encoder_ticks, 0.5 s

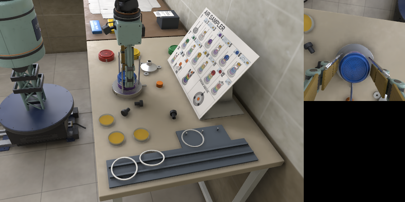R joints 49 47 102 0 31 -49, 550 -588 76, 0 0 -100, -1 100 0, 88. Torso joints 151. Base. Camera 430 -1359 632, 22 72 -66, 97 -23 7
2600,2579,3210,2047,2404,1493,88,151,0,0,2048

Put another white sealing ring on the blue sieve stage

2600,2511,3189,2048,2494,1493,88,151,0,0,2048
